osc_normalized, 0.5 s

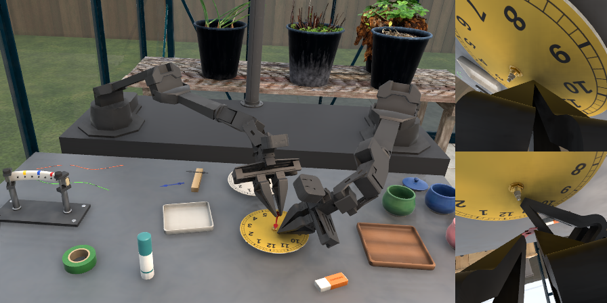R 574 65 891, 74 29 -60, -36 93 1, 10. L 591 76 852, -5 -75 -66, 90 26 -36, 0. Camera 1266 -6 1387, -89 -5 -46, -7 100 3

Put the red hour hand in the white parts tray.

[-0.068, -0.058, 0.087, -0.044, 0.032, 0.094, 0.79, 0.009, 0.001, 0.049, 0.016, 0.001, -0.006, 1.00]
